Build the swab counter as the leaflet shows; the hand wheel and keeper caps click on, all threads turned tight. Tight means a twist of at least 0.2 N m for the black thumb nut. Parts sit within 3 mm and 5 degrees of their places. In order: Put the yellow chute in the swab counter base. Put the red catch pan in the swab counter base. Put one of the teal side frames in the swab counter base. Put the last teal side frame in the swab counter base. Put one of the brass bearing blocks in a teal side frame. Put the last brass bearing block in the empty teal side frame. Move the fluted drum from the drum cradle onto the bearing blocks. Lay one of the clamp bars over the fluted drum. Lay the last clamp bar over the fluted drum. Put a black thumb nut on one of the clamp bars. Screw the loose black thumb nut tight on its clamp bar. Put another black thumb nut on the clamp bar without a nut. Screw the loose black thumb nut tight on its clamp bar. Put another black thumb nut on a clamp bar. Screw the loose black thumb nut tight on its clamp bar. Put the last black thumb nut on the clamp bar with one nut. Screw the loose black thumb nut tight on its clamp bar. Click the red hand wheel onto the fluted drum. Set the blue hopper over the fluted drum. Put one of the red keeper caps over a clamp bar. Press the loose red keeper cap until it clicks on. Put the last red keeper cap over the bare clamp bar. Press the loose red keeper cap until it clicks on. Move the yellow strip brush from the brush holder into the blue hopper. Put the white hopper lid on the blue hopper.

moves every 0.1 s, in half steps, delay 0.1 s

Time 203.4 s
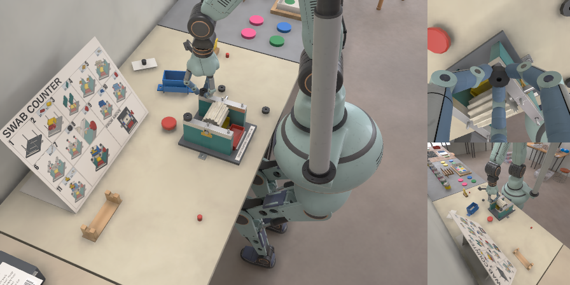C551 R497726483501600500600499510021t500481646i516509647m484509647e553598474

R500498500500408500500t500496500i504502500m497502500
R500500500500388500500t500493500i508504499m495504499
R500500500498384501500i508504499m495505499
R500500500497384499500i505502500m496503500
R500500500500382500500t500499500i501501500
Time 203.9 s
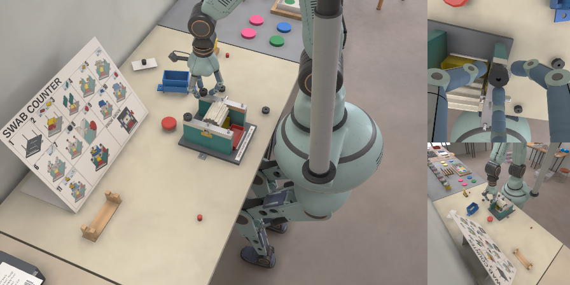C551 R497726483501600500545500589038t500474646i524514646m477513646e553598474

R500500500500382500500i499500500
R500500500500380500500
R500500500499380498500
R500500500499382498500
R500500500500380500500
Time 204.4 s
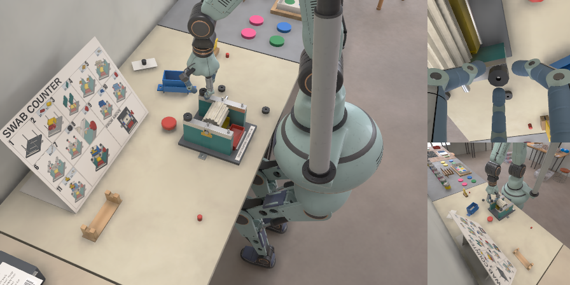C551 R497726483501600500440500580038t500473646i523514646m477514646e553598474

R500500500500380500500
R500500500499380498500
R500500500499382498500
R500500500500382500500
R500500500500382500500
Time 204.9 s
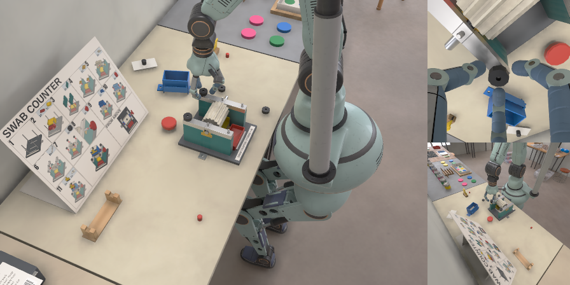C551 R497726483501600501402501480038t500473646i523514646m477514646e553598474

R500500500499382498500
R500500500499384498500
R500500500500382500500
R500500500500380500500
R500500500499382498500
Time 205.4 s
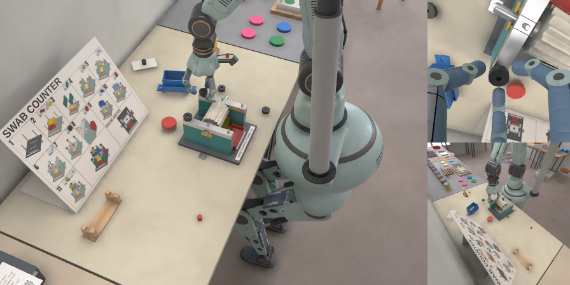C551 R497726483501600501475501403038t500473646i523514646m477514646e553598474

R500500500499380498500
R500500500500382500500
R500500500500382500500
R500500500500382500500
R500500500500390500500
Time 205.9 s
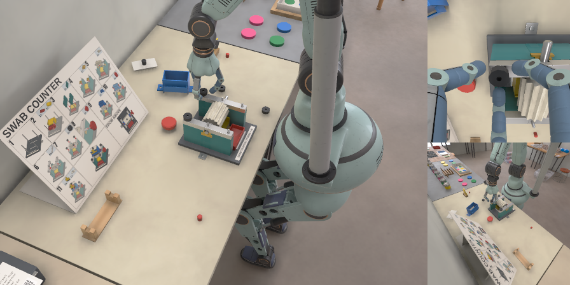C551 R497726483501600500577500436038t500473646i523514646m477514646e553598474

R500500500500432500500
R500500500500476500500
hold
R500500500500500500500
Rt500505500i496497500m505497500
R503502501t500511500i490494500m510494500
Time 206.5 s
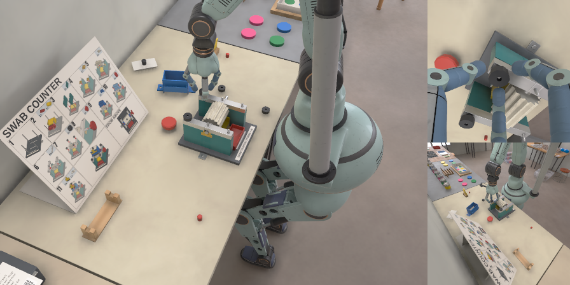C551 R497726483501600500593500462036t500474646i522513646m477513647e553598474

R503502501497500499500t500511500i490494500m510494500
Rt500502500i497498499m503498499
R500500500500508500500t500509495i489494493m513492492
R500500500502550499500t500518490i478487485m524486484
R500500500500594500500t500518490i479488486m523486485
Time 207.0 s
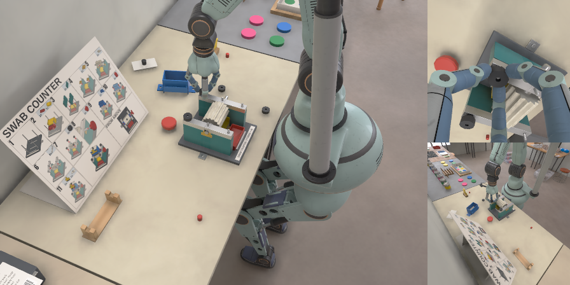C551 R497726483501600500585499448020t500482646i515509645m484510646e553598474

R500498500500612500500i480489488m521486486
R500498500502618499500t500519490i478487485m523484484
R500498500502618499500t500521488i475485483m526482481
R501498502500620500500t500522487i474484481m527481479
R501498502500618500500
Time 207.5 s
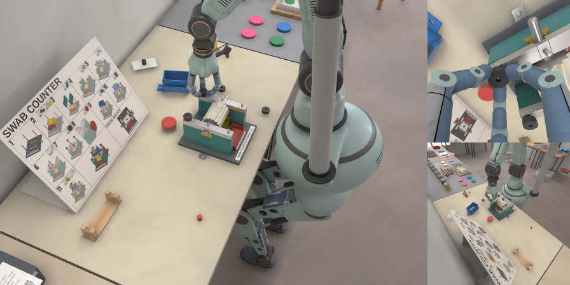C551 R497727483501600500492500400019t500483645i514509645m485510646e553598474

R501498502502618499500
R501498502502620499500
R501498502500616500500
R501498502500618500500
R501498502500616500500
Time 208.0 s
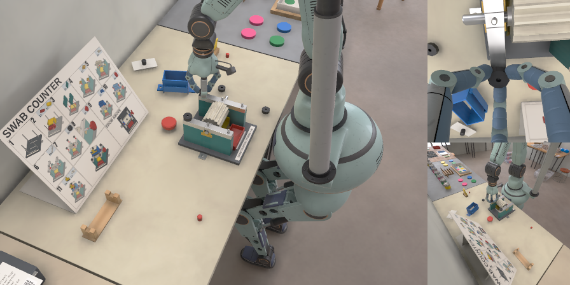C551 R497727483501600500407501464019t500483645i515509645m485510646e552598474

R503498501502616499500m525480479
R503498501502618499500
R503498501500620500500
R503498501500618500500
R503498501500618500500
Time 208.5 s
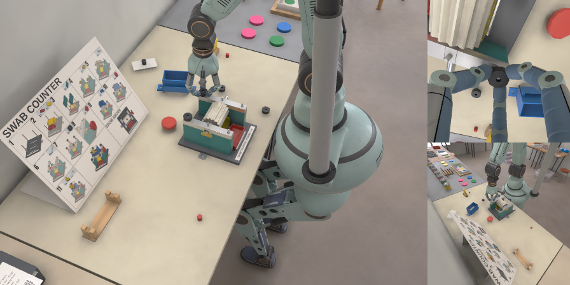C551 R497727483501600500426501568019t500482645i515509645m486510645e552598474

R503498501502618499500
R503498501502618499500
R502498499500618500500m524480480
R502498499500618500500
R502498499500620500500
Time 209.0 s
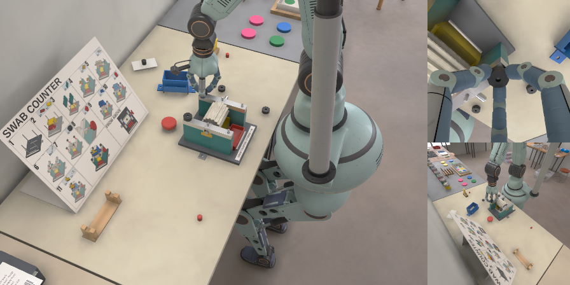C551 R497727483501600499528500596019t500482645i515509645m485509645e552598474

R502498499502618499500
R502498499502618499500
R502498499500616500500
R500498500500608500500t500523487i475484482
R500498500500568500500
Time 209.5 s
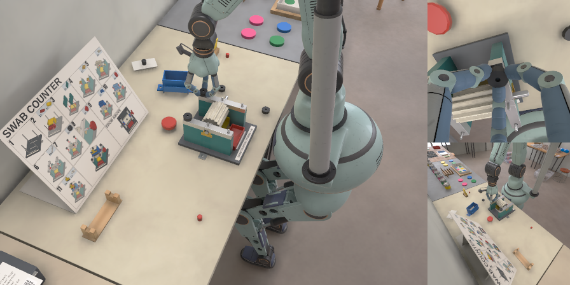C551 R497727483501600499598499519019t500482645i514508645m485509645e553598474

R500498500500524500500
Rt500521488i479486485m522482483
Rt500516492i484489490m517485488
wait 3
R500496500
hold
hold
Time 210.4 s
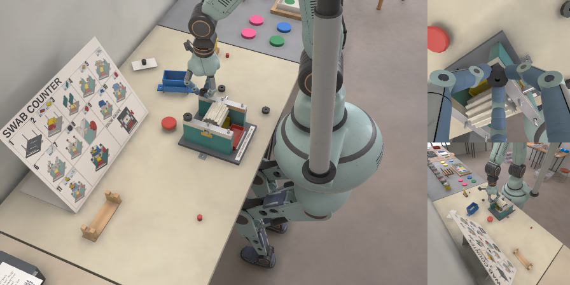C551 R498727483501600499600499508020t500481646i514508645m484508646e553598474

R500496500500496500500t500513494i488491493m514489492
R500496500500486500500t500505498i496497498m505496498
R499496498500450500500t500499500i501500500m499501500
R499496498500410500500t500497500i503501500m498502500
R500498500500390500500t500495500i504502500m496502500
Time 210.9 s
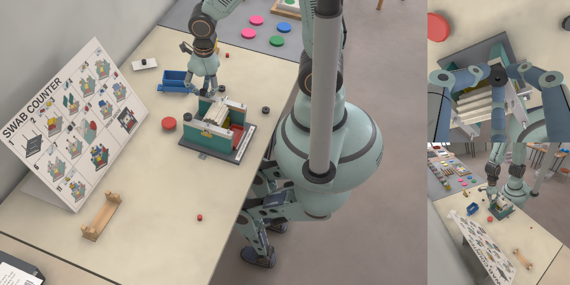C551 R497726483501600500590499544024t500479646i516511646m482509646e553598474

R500500500500384500500t500494500i506502500m495503500
R500500500500384500500i506503500m496503500
R500500500499384498500t500498500
R500500500499384498500
R500500500498382501500i500500501
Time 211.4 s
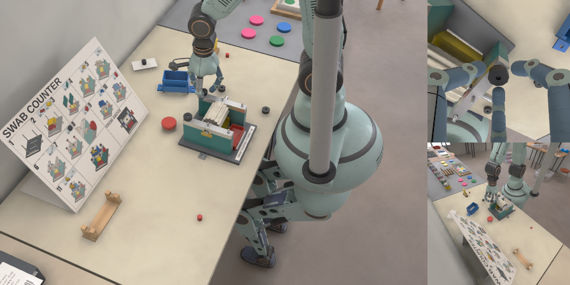C551 R497726483502600500500500600037t500473646i523513646m478513646e553598474

R500500500498382501500i500500501
R500500500500382500500
R500500500500382500500
R500500500499382498500
R500500500499382498500
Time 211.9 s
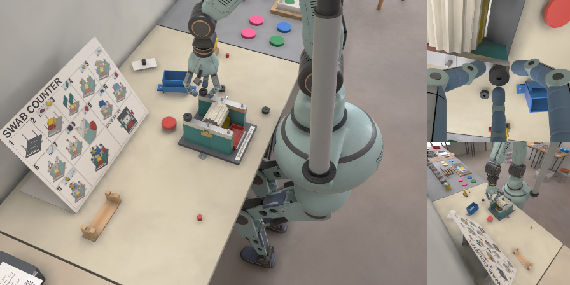C551 R497726483501600500410501544037t500473646i523513647m478513646e553598474

R500500500500382500500
R500500500500380500500
R500500500500382500500
R500500500499382498500
R500500500499380498500
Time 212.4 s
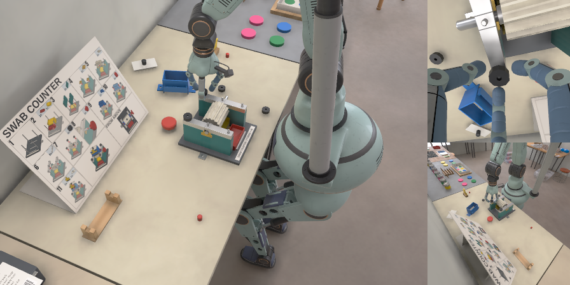C551 R497726483501600501421501438037t500473646i523513647m478513646e553598474

R500500500498384501500
R500500500498384501500
R500500500500380500500
R500500500500382500500
R500500500500384500500
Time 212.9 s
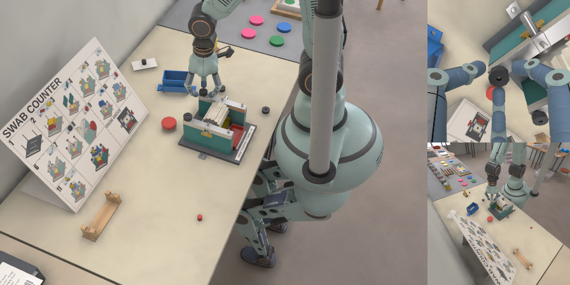C551 R497726483501600500520500402037t500473646i523513647m478513646e553598474

R500500500500380500500
R500500500500380500500
R500500500500388500500
R500500500500434500500
R500500500500478500500
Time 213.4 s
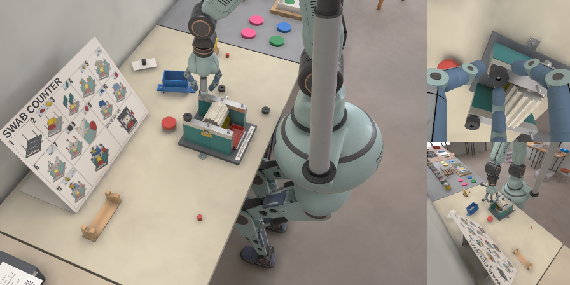C551 R497726483501600500592499461037t500473646i523513647m478513646e553598474

hold
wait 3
R502502499
hold
hold
hold
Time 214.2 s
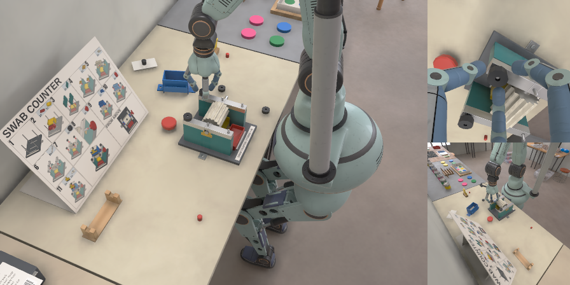C551 R498726483501600500592499462037t500473646i523513647m478513646e553598474

R498500501t500511501i489494500m510494501
hold
Rt500511500i490494500m510494500
Rt500507496i490494495m510494494
Rt500516490i479488485m521488485
Rt500524485i470483476m530483476
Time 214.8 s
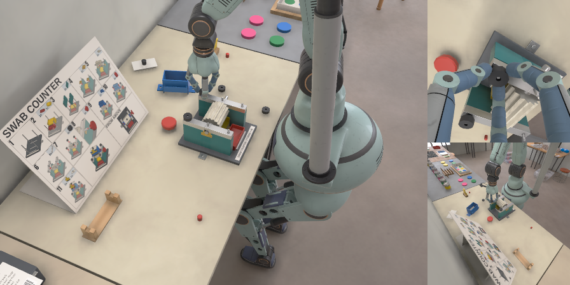C551 R497726483501600500592499462021t500482647i516509648m484509648e553598474

R498500501500506500500i470483477m530483477
R498498501500544500500i472482478
R500498500500588500500m529482478
R500498500500608500500m528481478
R498498501500610500500
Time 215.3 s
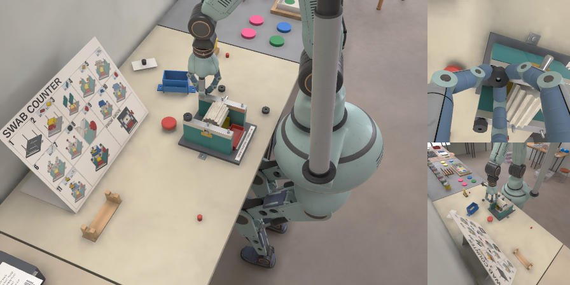C551 R497727483501600500567499426019t500483646i515509646m486510646e553598474

R498498501500610500500
R498498501502610499500
R500498500502610499500
R501498502501608502500
R501498502501612502500
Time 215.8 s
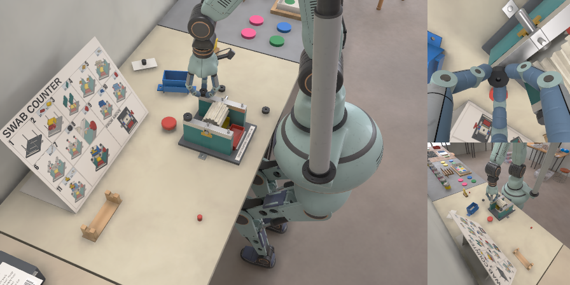C551 R497727483501600500471501404019t500482646i515509646m486510646e553598474

R501498502500612500500i471483478m527480478
R501498502500608500500
R501498502500610500500
R501498502500608500500
R501498502500608500500
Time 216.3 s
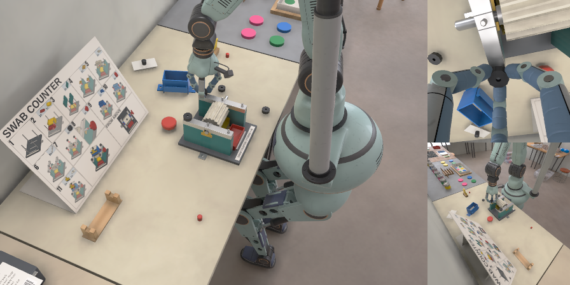C551 R497727483501600500403501477019t500482646i515509646m486510646e552598474

R501498502500592500500t500523486m526479479
R501498502500574500500
R501498502502564499500
R502498499502564499500
R502498499500564500500
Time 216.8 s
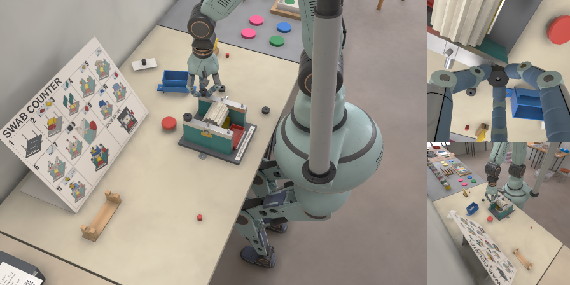C551 R497727483501600500414501551019t500482646i515508646m486509646e552598474

R503498501500564500500
R502498499500564500500
R502498499500564500500
R500498500500564500500i470485478m525478479
R500498500500562500500
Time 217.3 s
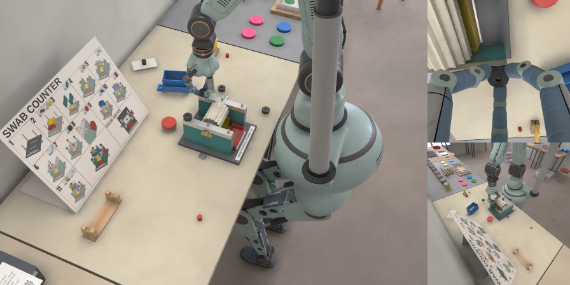C551 R497727483501600500459501591019t500482646i516507646m487510646e552598474

R500498500500564500500
R499498498502564499500i469486478m523477479
R499498498502564499500
R499498498500562500500i468487478m522475479
R500498500500546500500
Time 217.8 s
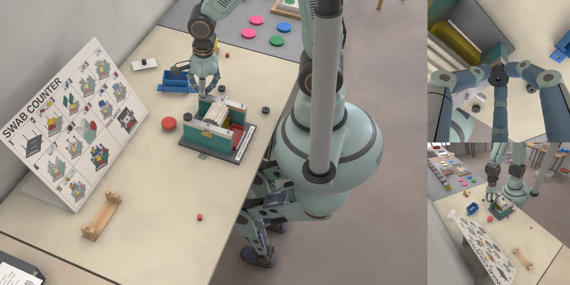C551 R497727483502600500518500598019t500482646i516506646m487511646e552598474

R498498501500530500500i467489478m521473479
R497498499500524500500
R497498499500522500500
R498498501500522500500t501524486i467491478m520472479
R498498501501524502500
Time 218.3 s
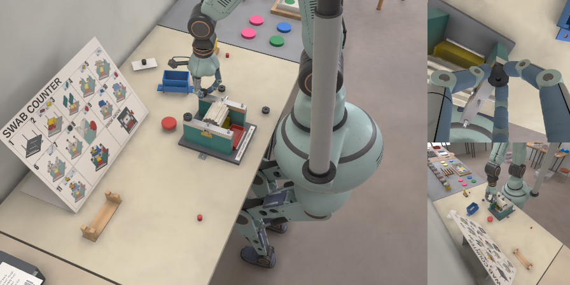C551 R497727483502600499543500590019t500482646i517505646m488512646e552598474

R498498501501524502500t501524486i467492479m519470479
R498498501500524500500
R500500500500492500500
Rt501524486i466493479m519469478
hold
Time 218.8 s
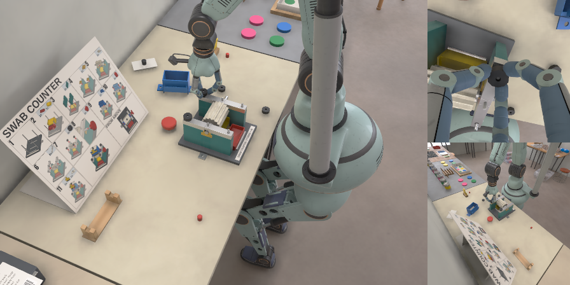C551 R497727483501600500548500588019t500482646i516506646m487511646e553598474

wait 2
Rt501514493i482493490m515484489
Rt500501499i498499499m501498499
Rt500498500i502501500m498501500
Rt500496500i503502500m496501500
Rt500493500i507505500m491503500
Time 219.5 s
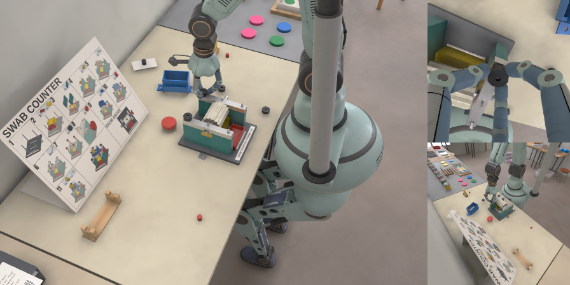C551 R498727483501600500548500588023t500479646i518508646m486512646e553598474

Rt500492500i507506500m490502500
Rt500496500i505504500
Ri502502500m497500500
R500490500500504500500
R501470502500514500500
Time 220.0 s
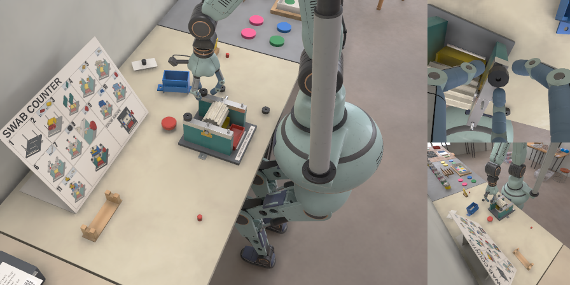C551 R498727483501600500549500587040t500472646i524513646m476514646e553598474

R504460511500528500500
R511464526500546500500
R514480537500566500500
R517504545500582500500
R519528546501592497500
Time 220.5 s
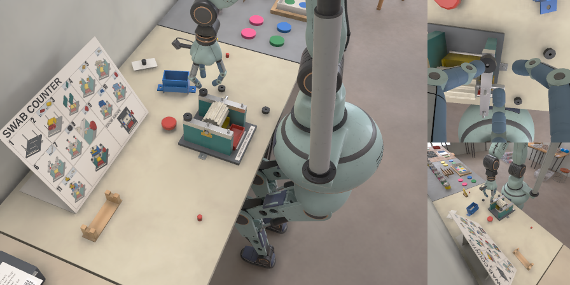C551 R500719489500600499581500558039t500472646i524514646m476514646e559596473

R519546538501592497500
R518550530502582499500
R516544524503562501500
R513532519501540502500
R507514508500516500500
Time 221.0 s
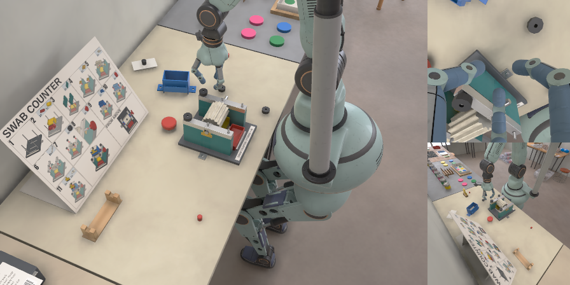C551 R505731498500600500599499489039t500472646i524514646m476514646e551599477

R501504502
hold
R500500500
hold
R501500502 B499501500
R500500506 B499502500
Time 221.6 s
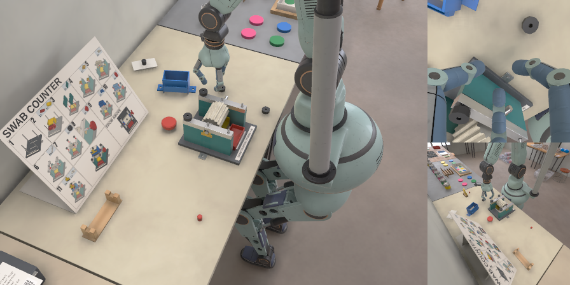C551 R505732499501600500599499486039t500472646i524514646m476514646e551599477

R499500509 B498503500
R497500511 B497505500
R498500513 B496506500
R498500513 B496507500
R497500518 B495507500
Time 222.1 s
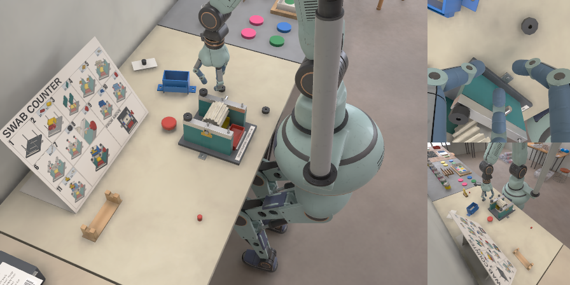C551 R505732499501600499599499486039t500472646i524514646m476514646e550599475

R496500520 B495509500
R497500522 B494510500
R497500524 B493510500
R498500526 B493511500
R497498528 B493512500
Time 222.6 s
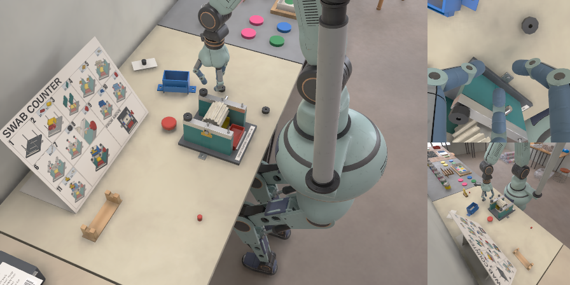C551 R505732499501600499599499486039t500472646i524514646m476514646e550600471

R494500527 B493512500
R495500529 B492513500
R496500533 B491514500
R497500530 B491513500
R496500533 B491514500
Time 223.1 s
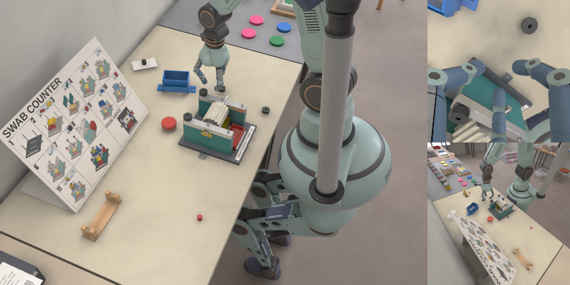C551 R505732499501600499599499486039t500472646i524514646m476514646e548602466

R495500535 B491514500
R494500533 B491514500
R495500531 B492514500
R495500531 B492514500
R496500533 B491514499
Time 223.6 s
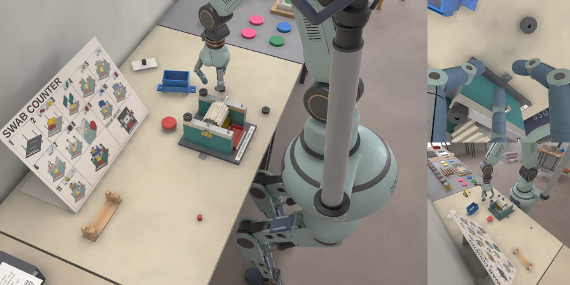C551 R505732499501600499599499486039t500472646i524514646m476514646e547604461

R497500528 B492513499
R497500528 B492512500
R495500529 B492512500
R497500528 B493512500
R498500526 B493511500
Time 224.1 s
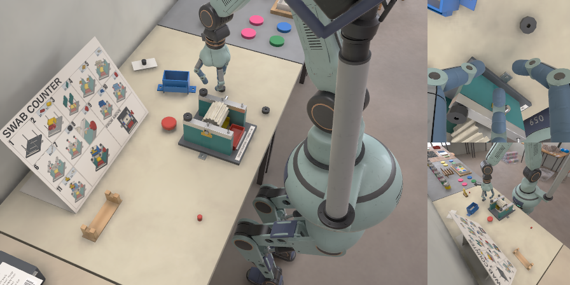C551 R506732499500600499599499486039t500472646i524514646m476514646e547606457

R495500523 B494510500
R497500522 B494509500
R498500520 B495508500
R497500518 B495507500
R498500513 B496506500
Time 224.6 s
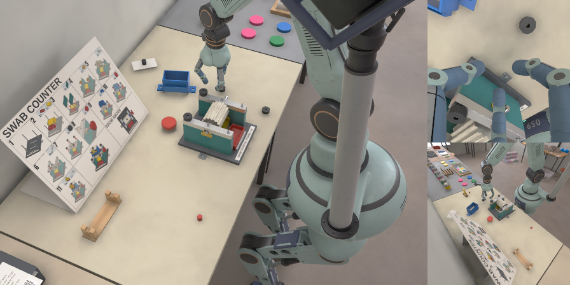C551 R506732499500600499599499485039t500472646i524514646m476514646e546607454

R499500511 B497505500
R499500509 B498504500
R498500507 B498503500
R499502504 B499502500
R501500502
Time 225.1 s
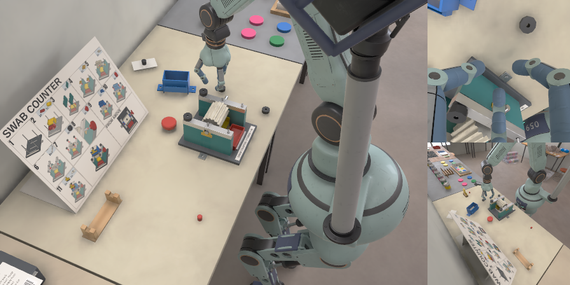C551 R506732499501600499599499486039t500472646i524514646m476514646e546608453

hold
hold
hold
R501500502500494500500
R506506511500458500500
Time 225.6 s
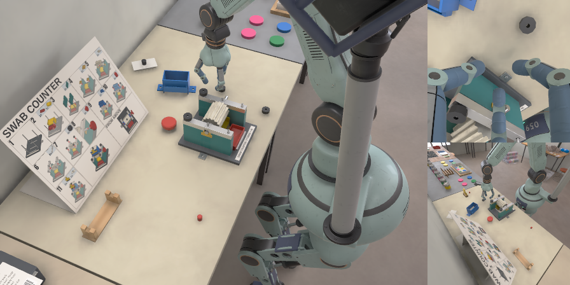C551 R506732499500600499599499486039t500472646i524514646m476514646e546608453

R513512521500420500500
R514514523500402500500
R513514521500396500500
R510514518500396500500
R508514518500394500500
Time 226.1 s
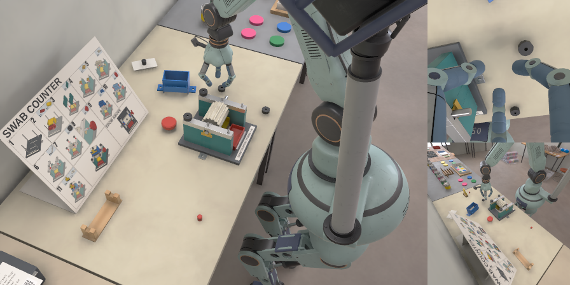C551 R509735504501600499579500561039t500472646i524514646m476514646e545610457

R508514518500394500500
R507516516500394500500
R505516515500394500500
R504516513500394500500
R505516515500394500500
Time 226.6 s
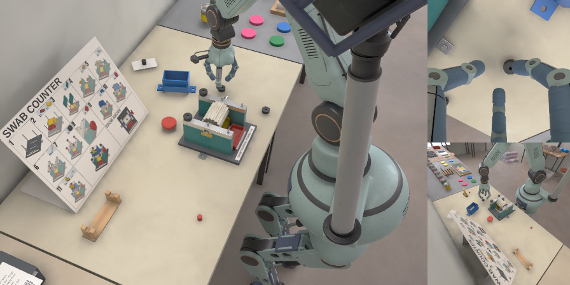C551 R510739509501600499491501600039t500472646i524514646m476514646e544613461

R505516515500396500500
R505518515500396500500
R506522517500394500500
R506524517500396500500
R505524515500406500500
